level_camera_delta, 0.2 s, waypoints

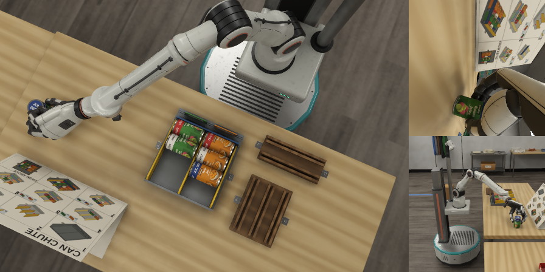R -529 1163 273, -72 49 48, -56 0 -83, 47, tips 22 32 176, 34 100 178, 9 100 178, -14 57 90, -30 56 81. Base. Camera 1220, 1 99 16, 100 -1 0

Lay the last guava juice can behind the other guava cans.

R501494499500500500485t502523495i499488498m499488497r500500496l501501497 B500500500
